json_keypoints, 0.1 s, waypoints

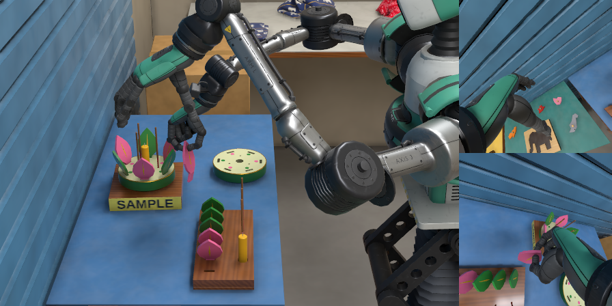R 556 -192 1005, -7 23 -97, 91 -39 -16, 0, tips 16 37 106, 19 53 108, 6 45 63, -10 42 56, -22 42 51. L 556 246 1306, 1 0 -100, -100 0 -1, 96, tips 15 12 123, 21 -106 124, 4 -106 125, -13 -107 122, -28 -104 102. Base. Camera 396 1381 1831, 3 -88 -47, -100 -3 -1
{"right": {"points": [564.1, -219.7, 1122.0, 546.7, -188.5, 1007.0, 564.9, -196.3, 1003.9], "thumb": [16.4, 36.7, 105.7], "index": [19.1, 53.1, 108.5], "middle": [6.1, 44.7, 62.6], "ring": [-10.4, 42.4, 55.9], "little": [-22.0, 42.0, 50.6]}, "left": {"points": [555.0, 245.9, 1425.8, 497.7, 245.8, 1305.5, 613.7, 245.7, 1306.2], "thumb": [15.1, 12.0, 123.1], "index": [21.1, -105.7, 124.2], "middle": [4.0, -106.2, 125.3], "ring": [-12.5, -106.9, 121.5], "little": [-28.1, -104.4, 102.2]}, "base": [0.0, 0.0, 0.000]}

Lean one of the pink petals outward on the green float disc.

{"right": {"points": [517.2, -308.7, 1115.4, 525.1, -276.1, 999.7, 537.9, -291.4, 998.0], "thumb": [19.5, 51.6, 97.0], "index": [22.5, 37.5, 96.6], "ring": [-10.6, 42.7, 55.8], "little": [-21.3, 41.0, 51.0]}, "left": {"points": [555.1, 245.9, 1426.1, 497.1, 245.8, 1306.1, 613.1, 245.8, 1306.1]}, "base": [-0.1, -0.3, 0.000]}
